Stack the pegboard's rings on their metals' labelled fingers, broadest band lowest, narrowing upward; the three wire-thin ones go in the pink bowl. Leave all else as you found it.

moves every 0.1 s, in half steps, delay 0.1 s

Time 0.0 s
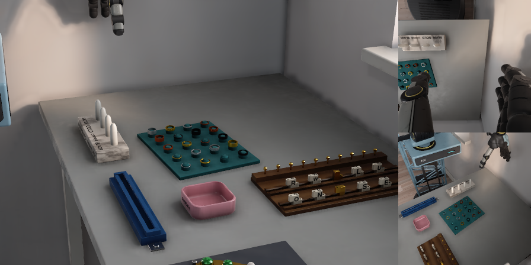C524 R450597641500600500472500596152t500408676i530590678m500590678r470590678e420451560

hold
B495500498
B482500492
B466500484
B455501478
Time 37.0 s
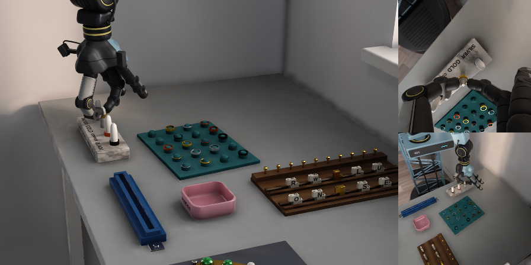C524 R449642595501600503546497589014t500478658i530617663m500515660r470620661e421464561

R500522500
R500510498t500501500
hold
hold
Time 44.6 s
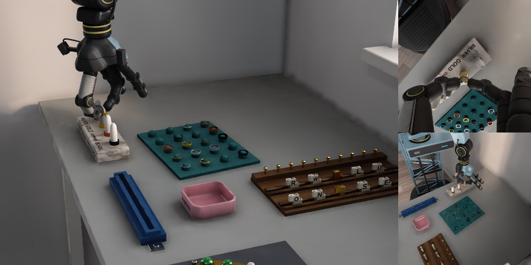C524 R449641595501600503546497589013t500479658i530617663m500516660r470618662e421464561

R500518500
hold
hold
hold
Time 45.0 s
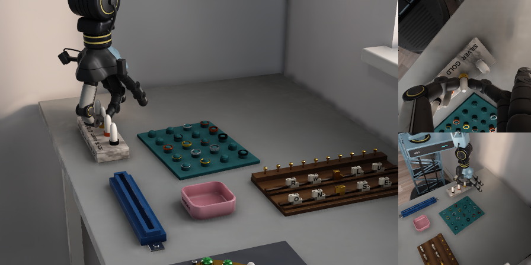C524 R449645595502600503546497589013t500479658i530617663m500516660r470618662e424466564

R500502500
Rt500501500
R500498500i500501499m500499500
R500494500t500499500i500501500m500501500
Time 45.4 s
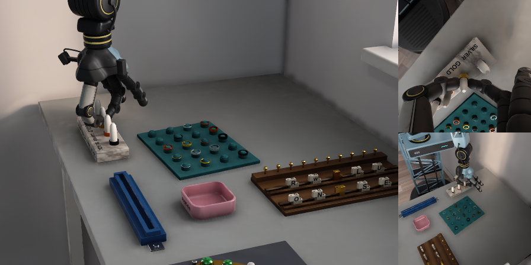C524 R449645595502600503546497589014t500479658i530617663m500516660r470618662e424466564

R500472500
R502450500t500498500i500501499m500502500
R514446499m500502500
R533458500t500496500i500504497m500506500r500503498
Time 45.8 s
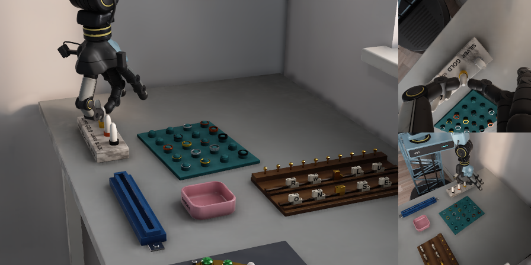C524 R449640595502600503546496589015t500478658i530617663m500516660r470618662e420463560

R555484501t500493500i500505496m500509500r500505496
R574504501t500491500i500505495m500510500r500505496
R580516500t500494500i500504497r500504497
R582518500t500497500
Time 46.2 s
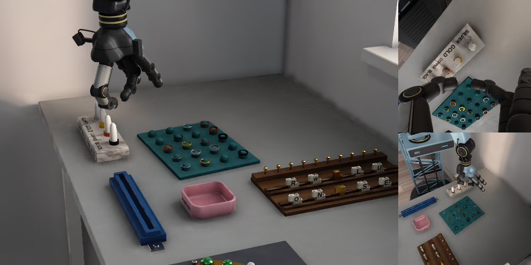C524 R460635595502600503546497589029t500472658i530622660m500524660r470622659e422463554

R580518500i500504496m500502500r500501499
R582518502i500502498
R580516502
R580516500r500503497
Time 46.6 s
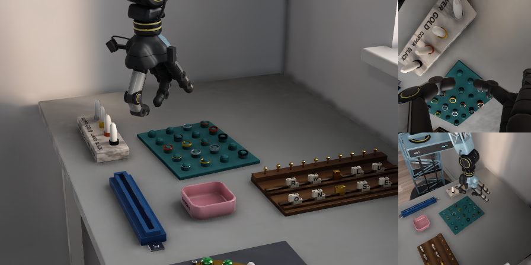C524 R478639596501600503546497589036t500469658i530624657m500528660r470623659e434470553

R580516500
R580516502
R580516502
R578516501
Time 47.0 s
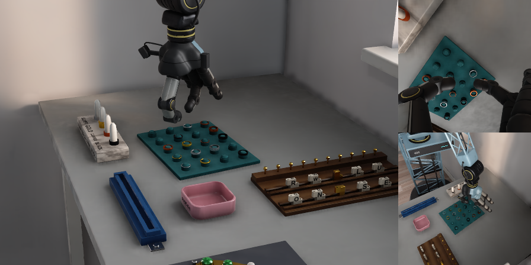C524 R496643596501600503546497589036t500469658i530625657m500528660r470622660e444478552

R567514499r500504496
R551510500
R529506502
Rr500503497
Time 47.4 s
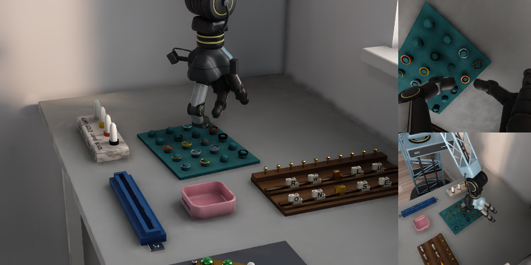C524 R510646596501600503546497589036t500469658i530625657m500528660r470622659e452485551

hold
hold
R502500500
hold
